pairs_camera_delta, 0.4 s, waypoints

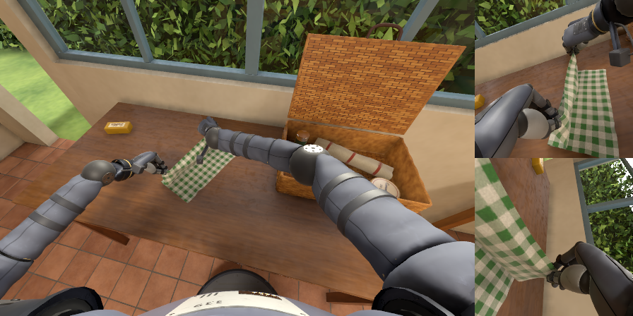R -109 -110 810, 26 1 96, -79 -57 22, 0, tips 17 49 124, 23 58 127, 4 45 124, -12 47 122, -28 49 109. L -277 51 684, 35 51 79, -9 85 -52, 0, tips 15 -44 124, 19 -53 126, 4 -47 125, -13 -47 121, -27 -50 110. Base. Head 0 52. Camera 685, 0 -62 -79

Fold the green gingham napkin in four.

R: position x=+14 y=+17 z=+4 rotation rx=-0.3 ry=-1.6 rz=+0.5 thumb thumb_x=+1 thumb_y=+19 thumb_z=-8 index index_x=-3 index_y=-19 index_z=-6 middle middle_x=+1 middle_y=-4 middle_z=-2 little little_x=+0 little_y=+0 little_z=+0 | L: position x=+14 y=+18 z=+4 rotation rx=+1.3 ry=-0.9 rz=+0.6 thumb thumb_x=+3 thumb_y=-20 thumb_z=-9 index index_x=+0 index_y=+15 index_z=-6 middle middle_x=+1 middle_y=+5 middle_z=-3 ring ring_x=+0 ring_y=+0 ring_z=+0 | base forward=+0 left=+0 turn_left=+0.0
